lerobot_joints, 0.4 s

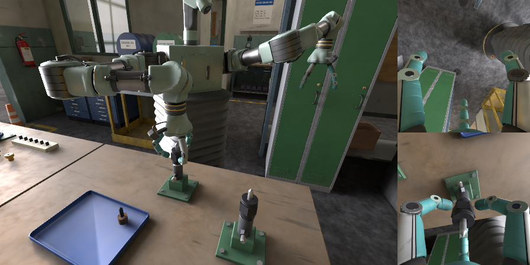R joints 90 53 -90 121 -125 110 34, 420 -243 127, 0 0 -100, -100 2 0, 46, tips 0 -31 132, 27 15 132, -27 15 132. L joints 102 -9 72 107 24 133 119, 374 452 289, 0 0 -100, 0 -100 0, 142, tips 0 82 147, 71 -41 147, -71 -41 147. Torso joints 378. Base. Camera 893 -427 450, -79 44 -43, 48 88 1
{"right_j1.pos": 90.2, "right_j2.pos": 52.8, "right_j3.pos": -89.6, "right_j4.pos": 121.0, "right_j5.pos": -125.2, "right_j6.pos": 110.0, "right_j7.pos": 33.9, "right_grip.pos": 32, "right_thumb_x.pos": 0.0, "right_thumb_y.pos": -30.9, "right_thumb_z.pos": 132.2, "right_index_x.pos": 26.8, "right_index_y.pos": 14.9, "right_index_z.pos": 132.4, "right_middle_x.pos": -26.8, "right_middle_y.pos": 15.1, "right_middle_z.pos": 132.4, "left_j1.pos": 102.0, "left_j2.pos": -9.3, "left_j3.pos": 72.2, "left_j4.pos": 107.1, "left_j5.pos": 23.9, "left_j6.pos": 132.5, "left_j7.pos": 119.4, "left_grip.pos": 100, "left_thumb_x.pos": 0.0, "left_thumb_y.pos": 82.0, "left_thumb_z.pos": 146.6, "left_index_x.pos": 71.1, "left_index_y.pos": -41.1, "left_index_z.pos": 146.5, "left_middle_x.pos": -71.1, "left_middle_y.pos": -41.0, "left_middle_z.pos": 146.5, "t1.pos": 378.2, "forward.pos": 0.0, "left.pos": 0.0, "turn_left.pos": 0.0}

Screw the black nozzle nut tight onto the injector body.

{"right_j1.pos": 97.0, "right_j2.pos": 52.5, "right_j3.pos": -98.5, "right_j4.pos": 121.0, "right_j5.pos": -120.1, "right_j6.pos": 103.0, "right_j7.pos": -26.9, "right_grip.pos": 32, "right_thumb_x.pos": 0.0, "right_thumb_y.pos": -31.0, "right_thumb_z.pos": 132.2, "right_index_x.pos": 26.9, "right_index_y.pos": 14.9, "right_index_z.pos": 132.3, "right_middle_x.pos": -27.0, "right_middle_y.pos": 14.7, "right_middle_z.pos": 132.4, "left_j1.pos": 102.0, "left_j2.pos": -9.3, "left_j3.pos": 72.2, "left_j4.pos": 107.1, "left_j5.pos": 23.8, "left_j6.pos": 132.5, "left_j7.pos": 119.4, "left_grip.pos": 100, "left_thumb_x.pos": 0.0, "left_thumb_y.pos": 82.0, "left_thumb_z.pos": 146.6, "left_index_x.pos": 71.1, "left_index_y.pos": -41.1, "left_index_z.pos": 146.5, "left_middle_x.pos": -71.1, "left_middle_y.pos": -41.1, "left_middle_z.pos": 146.5, "t1.pos": 378.2, "forward.pos": 0.0, "left.pos": 0.0, "turn_left.pos": 0.0}
